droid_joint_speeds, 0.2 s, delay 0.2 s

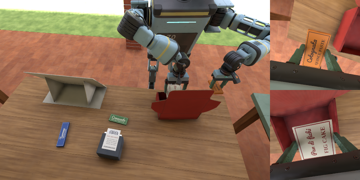R joints 128 12 -124 108 92 -57 92, 429 -37 165, 17 0 -99, 1 -100 0, 100. L joints 102 55 -96 123 81 -82 69, 395 233 161, 4 -1 -100, 0 -100 1, 55. Torso joints 482. Base. Camera 968 -280 867, -62 0 -79, 1 100 0

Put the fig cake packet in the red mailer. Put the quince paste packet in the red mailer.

[-0.01, 0.00, 0.00, -0.01, 0.00, 0.01, -0.01, 0.18, -0.02, -0.01, -0.01, -0.02, -0.01, 0.01, -0.01, 0.59, 0.001, 0.000, 0.000, 0.00]
